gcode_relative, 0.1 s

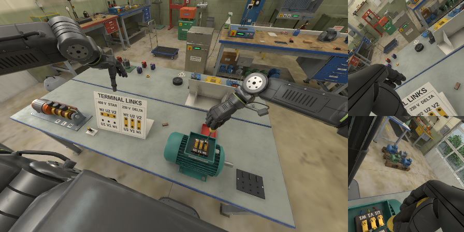R 449 -43 400, 2 3 -100, -61 79 1, 21, tips 13 21 104, 17 53 105, 3 56 104, -10 50 102, -23 52 92. L 444 372 527, 0 0 -100, -98 -21 0, 81, tips 13 10 103, 18 -89 104, 3 -90 105, -11 -90 102, -24 -88 86. Base. Camera 128 29 800, 61 21 -77, 33 -94 0

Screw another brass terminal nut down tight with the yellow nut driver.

T1 G91 G1 X-0.4 Y-0.2 Z-0.4 A-0.2 B0.1 C-11.2 S6.2
T2 G91 G1 X-0.6 Y-0.7 Z0.4
